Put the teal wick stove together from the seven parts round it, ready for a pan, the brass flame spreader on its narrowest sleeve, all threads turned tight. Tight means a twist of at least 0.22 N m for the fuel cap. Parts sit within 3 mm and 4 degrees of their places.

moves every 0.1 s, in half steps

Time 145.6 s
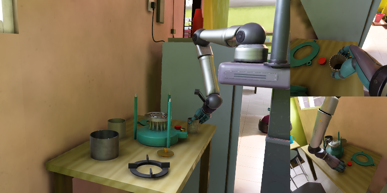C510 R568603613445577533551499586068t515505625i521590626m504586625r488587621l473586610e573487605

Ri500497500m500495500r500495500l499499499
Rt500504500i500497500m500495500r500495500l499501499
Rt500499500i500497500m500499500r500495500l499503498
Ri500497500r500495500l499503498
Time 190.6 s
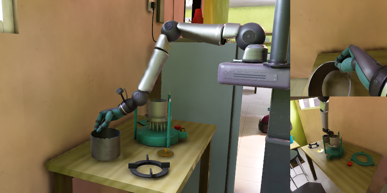C510 R446593530455573449424499565000t515541624i521551625m503551624r487548621l472549610e528481564

R519440517497498499500
R526426527
R539414539497496499500
R547406548497496499500
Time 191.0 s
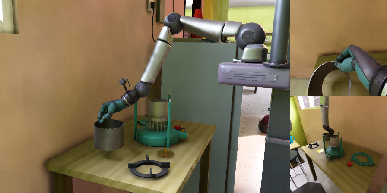C510 R449582534456573448424500565000t515541624i521551625m503551624r487548621l472549610e533471569

R555404556497494499500
R561404559497494499500
R566406564497492499500t505540475i498473484m502492496
R567408566
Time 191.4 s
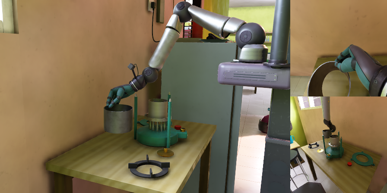C510 R459566543458573446422501562000t515541624i521551625m503551624r487548621l472549610e545456578

R567410568497494499500
R568414569497492499500
R569416571497492499500
R572420572497492499500
